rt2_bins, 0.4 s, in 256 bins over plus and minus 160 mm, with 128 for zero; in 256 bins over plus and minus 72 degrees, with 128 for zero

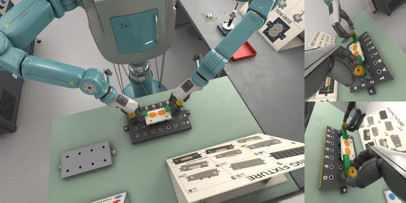R 452 -110 95, 0 -1 -100, 60 80 -1, 35, tips 16 22 125, 24 71 125, 6 72 125. L 455 102 95, 0 1 -100, -24 97 1, 35, tips 15 -21 125, 24 -72 126, 6 -72 125. Base. Camera 777 -79 719, -50 9 -86, 26 97 -4

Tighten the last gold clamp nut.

0 129 128 129 128 128 167 162 128 128 128 128 128 128 128 128 128 127 127 128 128 128 167 161 128 128 128 128 128 128 128 128 128 128 128 128
